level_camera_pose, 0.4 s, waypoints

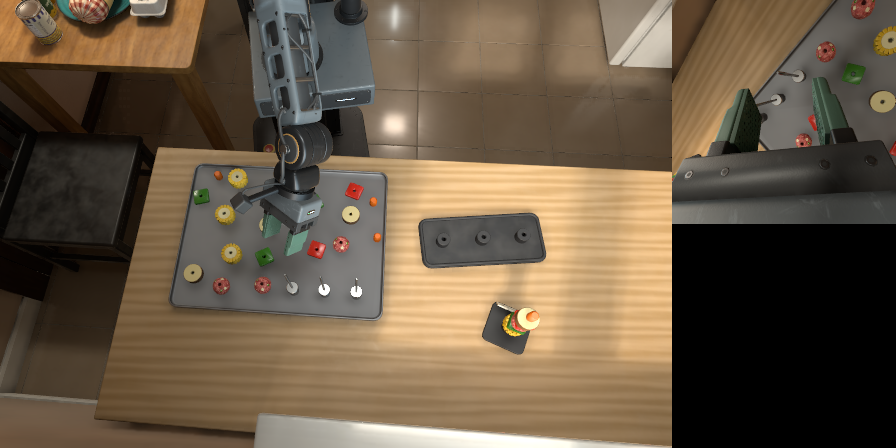R -127 795 272, -28 77 -57, -73 22 65, 50. Camera 1865, -3 94 35, 100 4 0
R468699318472577443427522565050

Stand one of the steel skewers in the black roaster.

R494703314491572431402506520050
